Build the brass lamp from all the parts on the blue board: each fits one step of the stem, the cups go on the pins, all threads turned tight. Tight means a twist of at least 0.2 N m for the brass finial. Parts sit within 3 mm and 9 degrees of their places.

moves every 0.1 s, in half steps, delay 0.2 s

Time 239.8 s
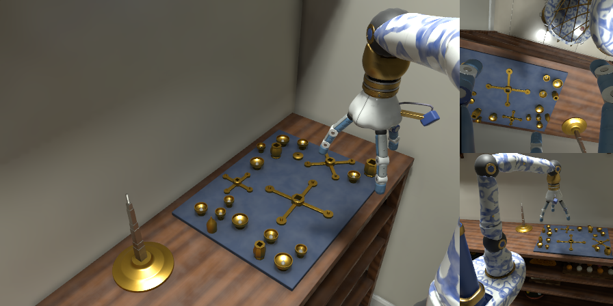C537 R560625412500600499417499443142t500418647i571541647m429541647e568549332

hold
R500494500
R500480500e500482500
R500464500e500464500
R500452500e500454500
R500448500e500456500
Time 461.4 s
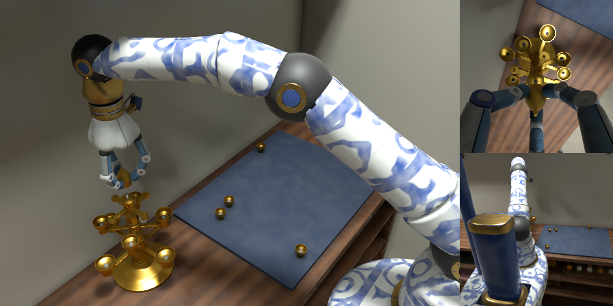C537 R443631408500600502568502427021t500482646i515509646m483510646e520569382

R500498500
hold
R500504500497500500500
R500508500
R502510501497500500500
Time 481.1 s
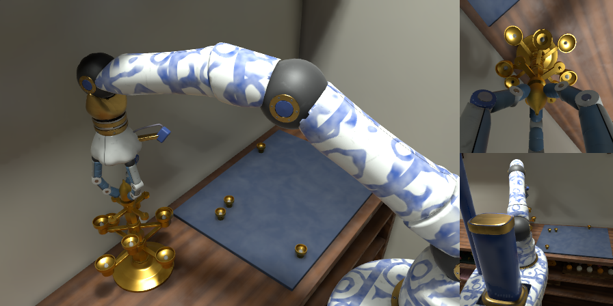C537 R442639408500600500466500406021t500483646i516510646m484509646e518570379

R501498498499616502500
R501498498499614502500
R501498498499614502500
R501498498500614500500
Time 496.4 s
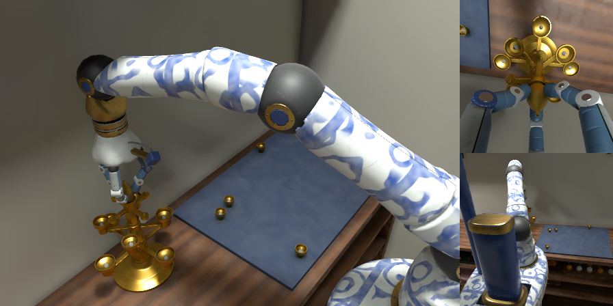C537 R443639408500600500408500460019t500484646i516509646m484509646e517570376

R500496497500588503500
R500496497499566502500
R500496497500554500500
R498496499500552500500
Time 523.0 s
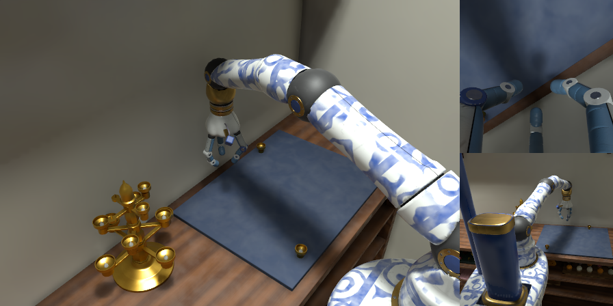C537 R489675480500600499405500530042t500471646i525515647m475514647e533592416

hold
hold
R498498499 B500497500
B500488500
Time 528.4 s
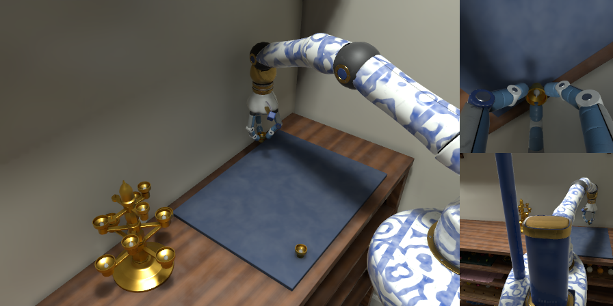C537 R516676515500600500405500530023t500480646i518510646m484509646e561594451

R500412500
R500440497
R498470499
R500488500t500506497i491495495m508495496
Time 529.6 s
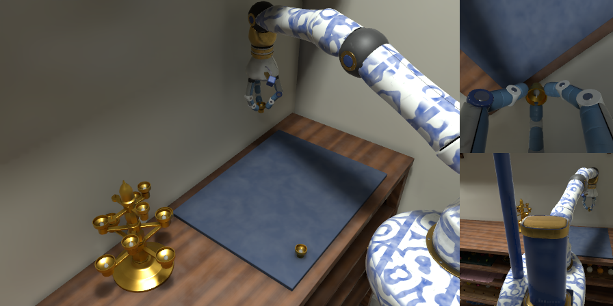C537 R515652513500600499405500530023t500480646i518509646m485509646e562586447

B501541500
B501546500
B500551500
B501555500
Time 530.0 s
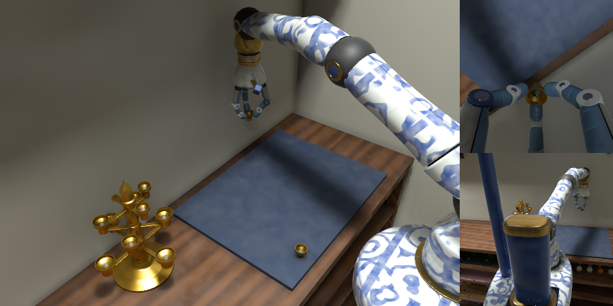C537 R506652503500600499405500530023t500480646i518509646m485509646e553586436

B501557500
B501559500
B501559500
B501558500
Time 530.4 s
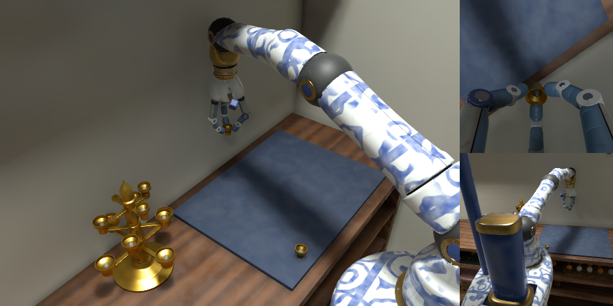C537 R490652483500600499405500530023t500480646i518509646m485509646e538586419

B500556500
B500554500
B501549500
Rt500507497i490496496m507494496 B501544500
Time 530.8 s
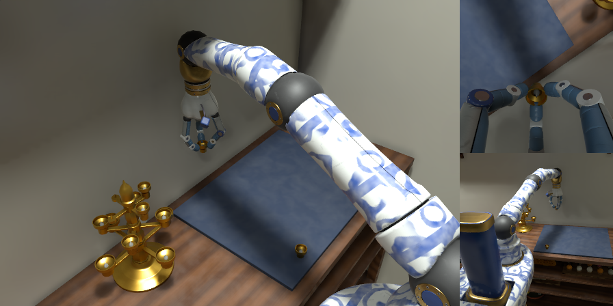C537 R474652464500600499405500530023t500480646i518509646m485509646e523586400

B501538500
B500531500
B500523500
Ri491494496m509495496 B500515500
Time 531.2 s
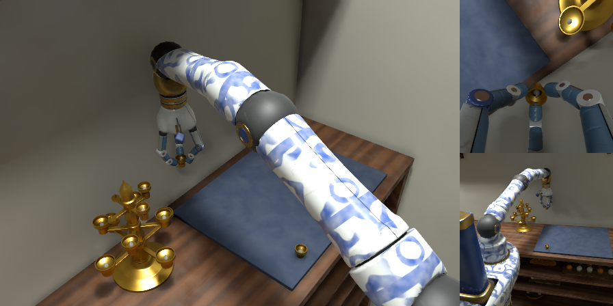C537 R463652450500600500405500530023t500480646i517510646m484508646e511586385

B500507500
Rt500508497m510495496
Ri490494496
R500500500
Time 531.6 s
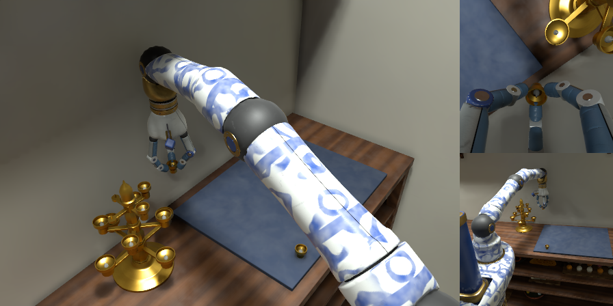C537 R460652446500600500405500530023t500480646i518510646m484508646e506586380

Rm510494495
hold
hold
R500476497
R496452492
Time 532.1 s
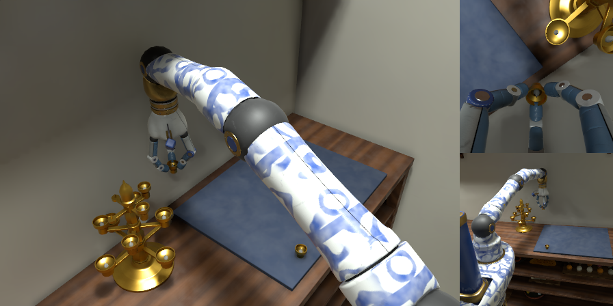C537 R460652446500600499405500530023t500480646i518510646m484509647e506586380

R483432468500498500500
R470426442498496499500
R460426418498494499500
R454432406498494499500t500509496i488493494m511494494
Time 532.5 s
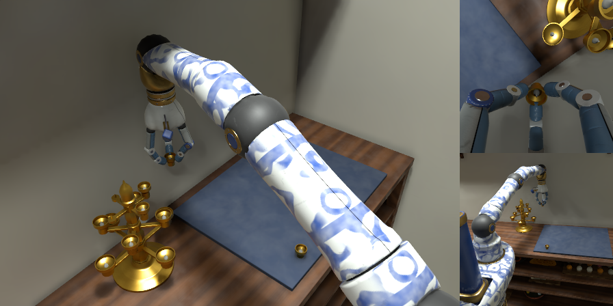C537 R459645445500600500405500530023t500480646i518510646m484509647e506582378

R451438401497492498500t500510496i487492493m512493494
R449440400497492498500
R448444401497492498500
R449452402497492498500
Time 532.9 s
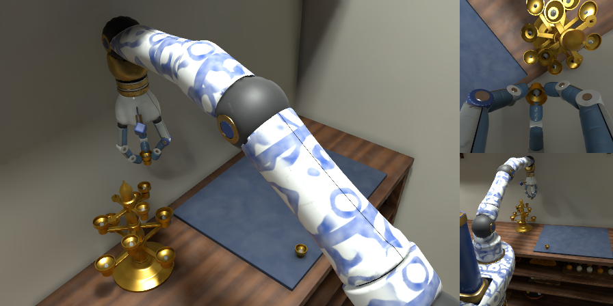C537 R449629425501600499403501525023t500480646i518509646m485509646e504570366

R456484414498494499500
R465522428498496499500
R478558452t500507497i491495496m508495496
R486580475t500508497i490494495m509494496
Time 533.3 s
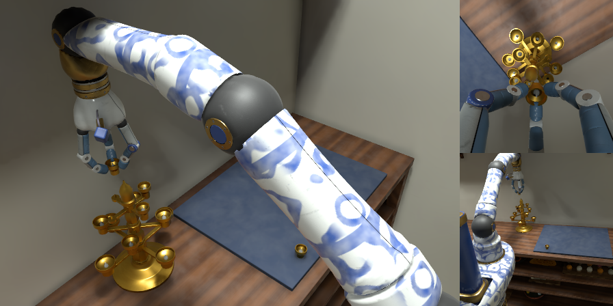C537 R438620405502600498402503520022t500480646i518509646m485509646e501564356

R494572491t500509496i488493494m510493495
R500550497t500510496i487492494m512492494
R503526500i487492493
Rm512493494
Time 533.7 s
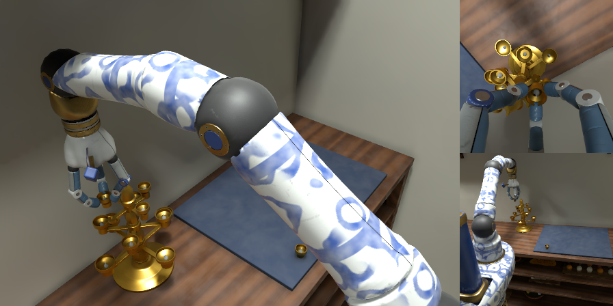C537 R435634398503600497402503519023t500480646i518509646m484508647e499564353

Rt500507497i491495496m508495496
R500498500
hold
hold
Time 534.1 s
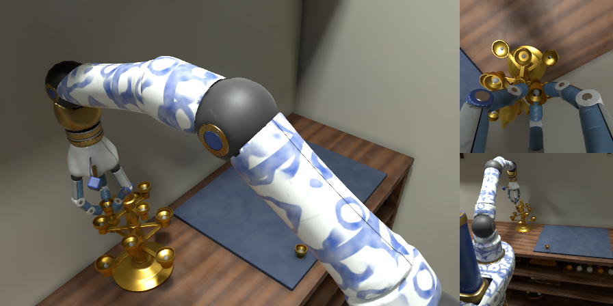C537 R435638398503600497402503519023t500480646i518509646m484508646e499564353

R500500500
R500504503502500501500
R502508504503500502500
R502508504503500502500
R500508503502500504500
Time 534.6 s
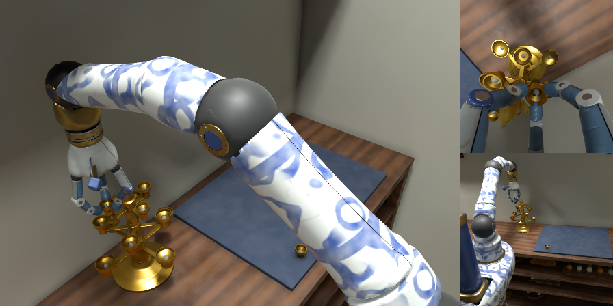C537 R435638398502600498402503519023t500480646i518509646m484508646e499564353

R499508504502500504500
R500508503
R500508503
R502510501
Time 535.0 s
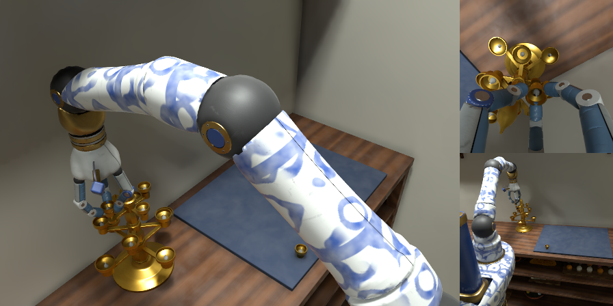C537 R435640399500600500402500519023t500480646i518509646m484508646e500563353

R502510501
R500508500
R500510500
R500508500
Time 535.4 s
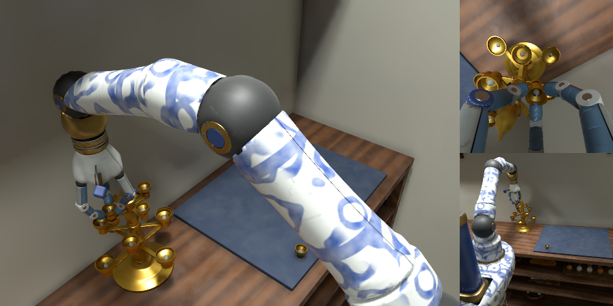C537 R435642399500600500402500519023t500480646i518509646m484508646e500563353

hold
hold
Rt500504499i495497498m504497498
Rt500501500i499500500m501500500
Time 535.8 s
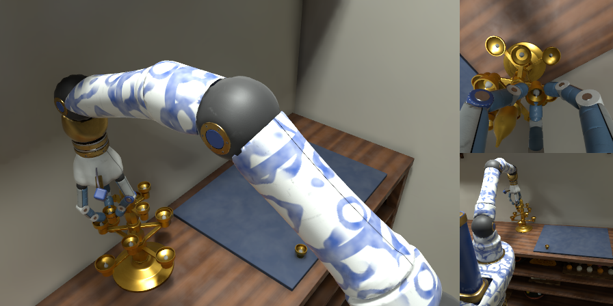C537 R435644399500600500402500519025t500479646i519510647m484509647e500563353

Rt500499500i501500500m499500500
Rt500498500i501501500m499501500
Rt500498500i502501500m498501500
Rt500497500i502501500m498501500
Rt500498500
Rt500499500i501501500m496502500
Rm497502500
hold
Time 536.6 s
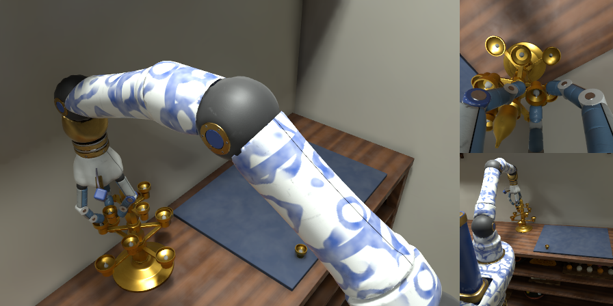C537 R435644399500600500402500519030t500475646i521511647m481510647e500563353

Ri500501500
hold
Rm500501500
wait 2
R501476498t500498500i502501500m498501500
R501448498
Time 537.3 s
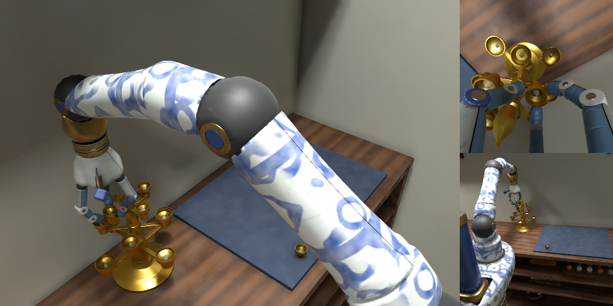C537 R435644399500600500402500519033t500475646i521512647m479512647e500563353

R506418499
R513402502
R531412505500502500500
R551438507500506500500
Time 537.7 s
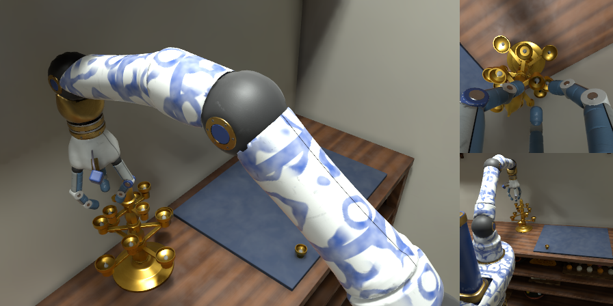C537 R435634399500600500402500519037t500474646i523513647m477513647e501561352

R570478508500514500500
R585514509502524501500
R600540512502534501500
R611554513500540503500
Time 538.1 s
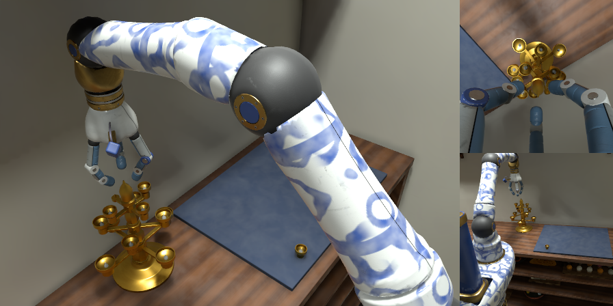C537 R447622401499600501404499526037t500473646i523513647m477513647e509553350

R616560514500546503500
R617560515502550504500
R616560514502552504500
R616560514501554506500
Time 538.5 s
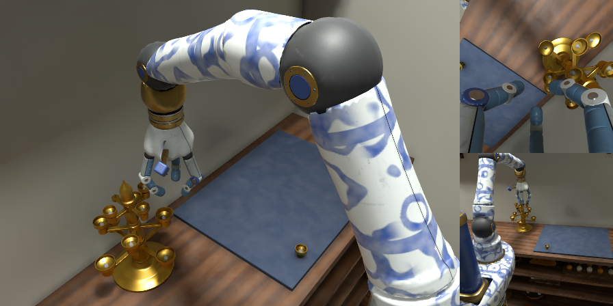C537 R471634403497600502416496554037t500473646i523513647m477513647e522544345

R616562514499554504500
R617562515499554504500
R616560514500552507500
R616560514500550507500
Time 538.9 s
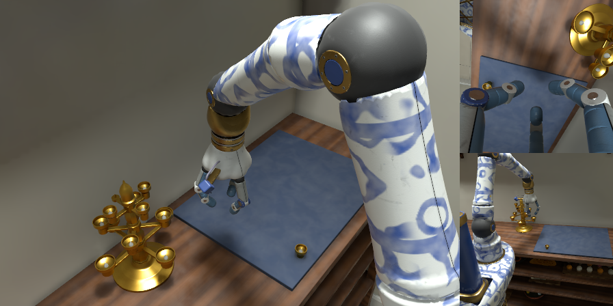C537 R492645406494600505440493580037t500473646i523513647m477513647e531541343

R616562514499548504500
R613564514498544503500
R600568512499536504500
R585568509500528503500
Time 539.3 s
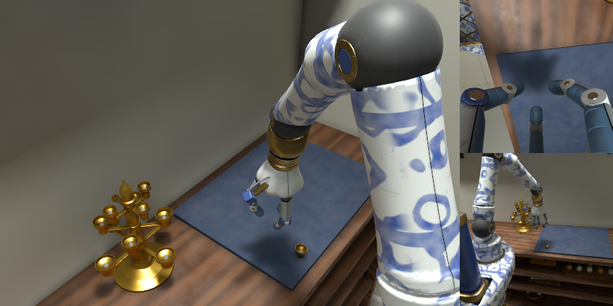C537 R519660409491599507478491597037t500473646i523513647m477513647e536541347

R554560507500518500500
R525546503
R507526500
hold
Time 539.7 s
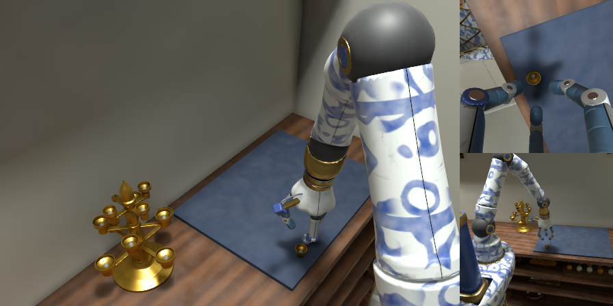C537 R534674411490599507496492600037t500473646i523513647m477513647e539545358

hold
hold
hold
hold
R496520502502496501500
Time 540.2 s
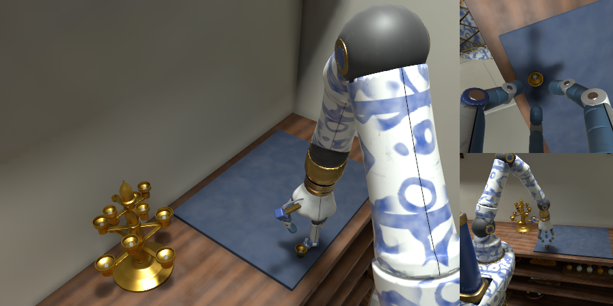C537 R535676411491599508495492600037t500473646i523513647m477513647e539546360

R495542504502492501500e496522534
R495552504500492500500e495530541
R496550502
R500540500
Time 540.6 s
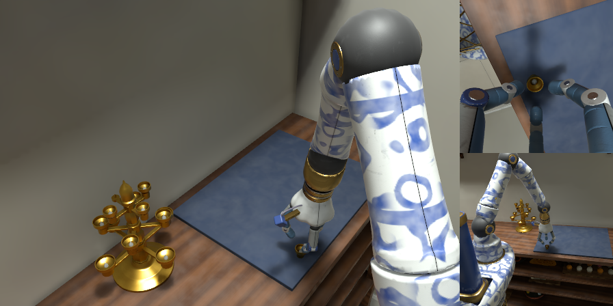C537 R534681412490599508492491599037t500473646i523513647m477513647e539549364

R500530500
R500516500
hold
R501500498
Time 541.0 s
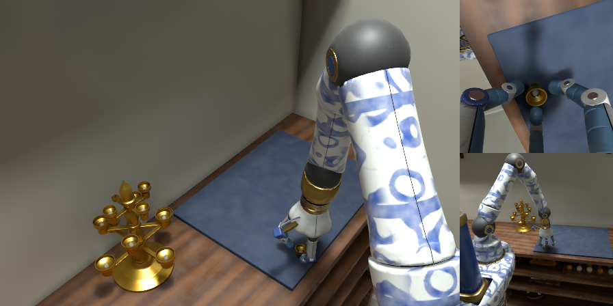C537 R534689412490599508491492599037t500473646i523513647m477513647e539554371

hold
Rt500502500i497498500m503498500
Rt500505500i495497500m505497500
Rm505497500
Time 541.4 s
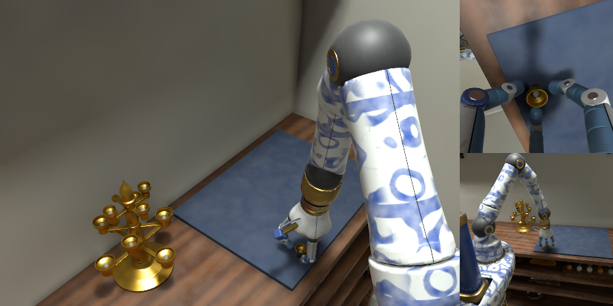C537 R534690412490599508491491599037t500473646i523513647m477513647e539554372

Rt500505500i495497500m505497500
Rt500505500i495497500m505497500
Rt500505500i495497499m506497499
Rt500501499i497498498m504498498
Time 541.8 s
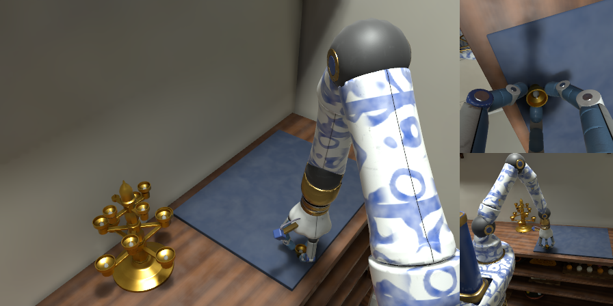C537 R534690412490599508491491599026t500479646i518510647m482510647e540554372

Rt500505497i491495495m509495495
Rt500509496i486493493m514492493
Rt500511495i485493492m515492492
Ri486493493
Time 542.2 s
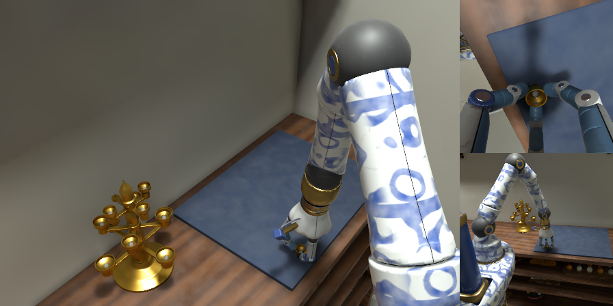C537 R534690412490599508491491599023t500480646i517509646m483509647e540554372

hold
hold
R499478502
R493452503
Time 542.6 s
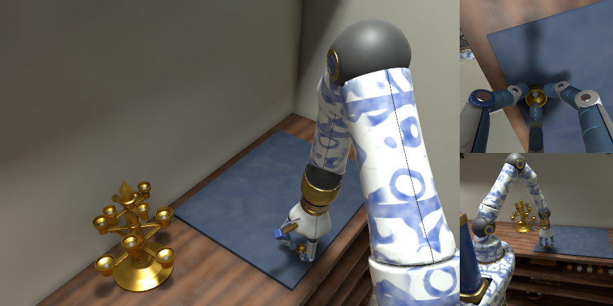C537 R534690412490599508491491599022t500481646i516509646m483509647e540554372

R477428508
R456418517
R430418529
R411424535
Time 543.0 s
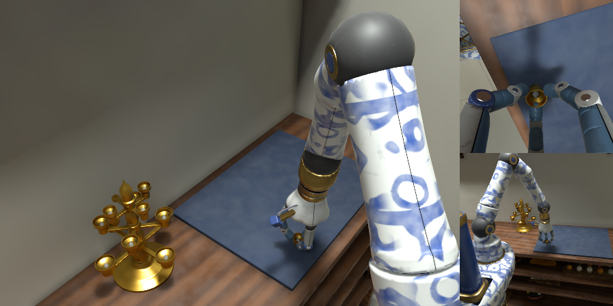C537 R531679413490599508491491599022t500481646i516509646m483509647e537550365

R403430536498500499500
R402432538
R400434539
R400434540501500498500
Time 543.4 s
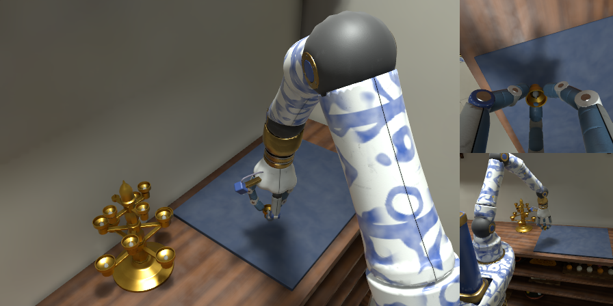C537 R515665419491599507491492599022t500481646i516509646m483509647e529547356

R399436538
R399436538500500500500
R400436537498498499500
R400436534
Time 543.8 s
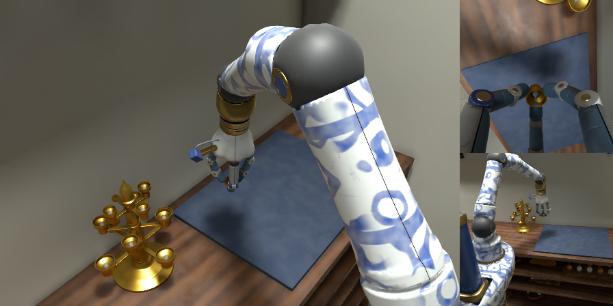C537 R491649428492599507491492599022t500481646i516509646m483509647e521549355

R395442523
R393448509500500500500
R389460487i487492494
R388472467
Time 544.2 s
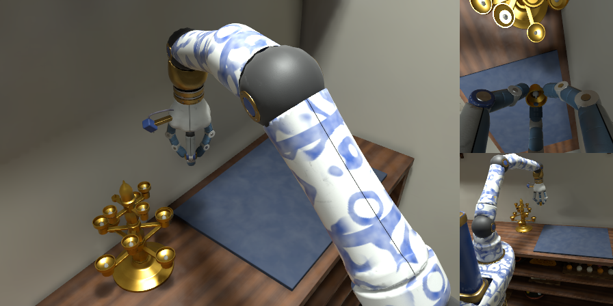C537 R470636434493600506490493599022t500481646i516509646m483509647e512557359

R394486446
R400498433500500500500
R411512432
R424524441
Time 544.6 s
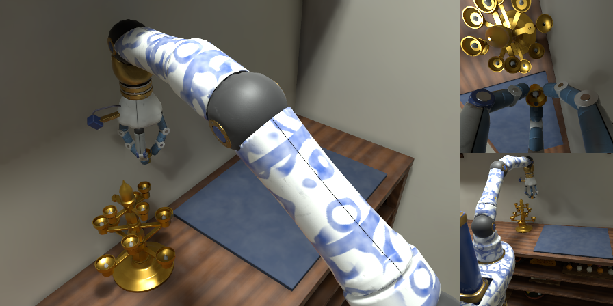C537 R447630426494600506491493599022t500481646i517509647m483509647e502565359

R454532462
R478534482
R493522495
hold
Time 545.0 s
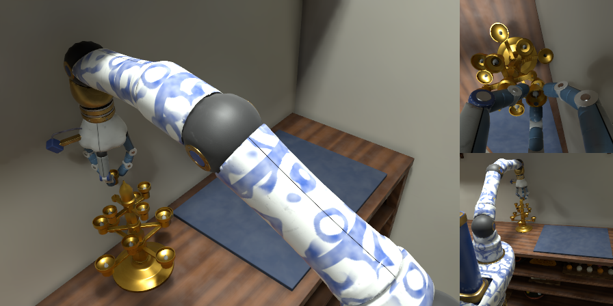C537 R434636415495600506491494599022t500481646i517509647m484509647e495569355

hold
hold
R501502498
R501506498
R501508498
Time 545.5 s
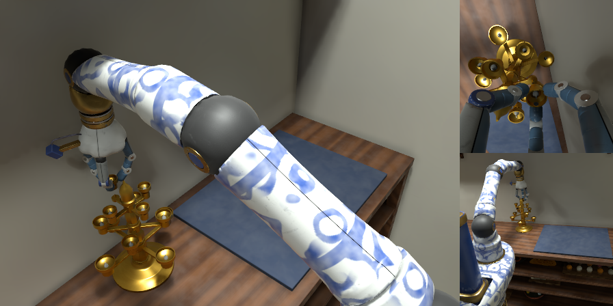C537 R433638415494600506490494599022t500481646i517509647m484509647e495570355

R501508498
R500510497
R500510497
R501510498
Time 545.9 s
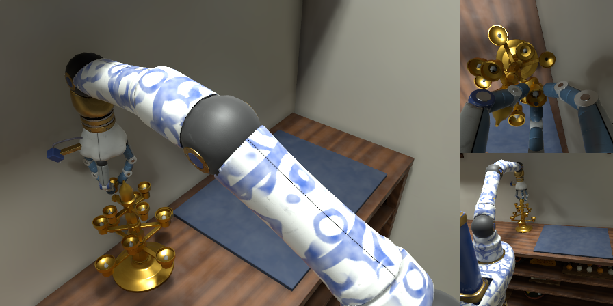C537 R433640415494600506490494599022t500481646i517509647m484509647e495570354

R501508498
R500508500
R500510500
R500510500
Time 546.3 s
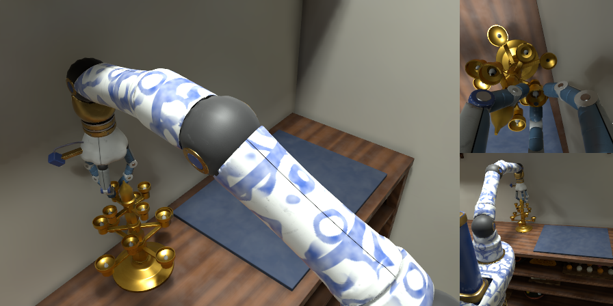C537 R433642414494600506490494599022t500481646i517509647m484509647e494570354

R501510498
hold
R500502500
hold
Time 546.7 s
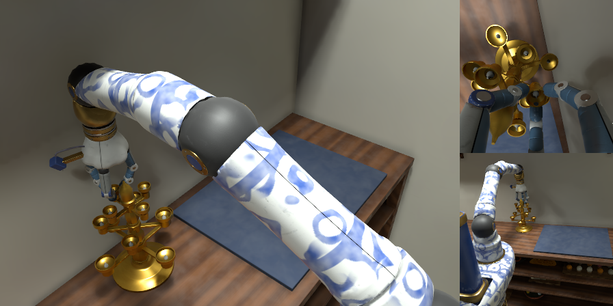C537 R433644414494600506490494599022t500481646i517509647m484509647e494570354

hold
Rt500508497i490494495m511494495
Rt500503499i496498499m504498499
Rt500499500i501500500m499500500
Rt500499500i501501500m499501500
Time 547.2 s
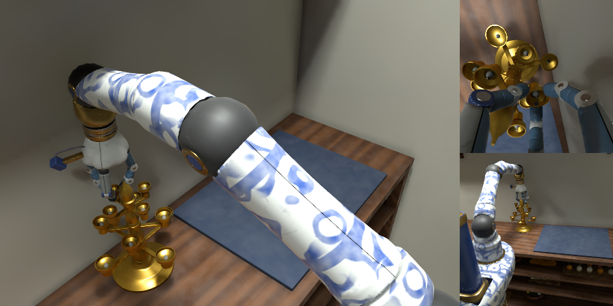C537 R433644414494600506490494599022t500481646i517509647m484509647e494570354

Rt500498500i502501500m499501500
Rt500498500m498501500
Rt500497500i502501500
Rt500499500
Ri502501500m498501500
Rt500499500m499501499
Rt500499500
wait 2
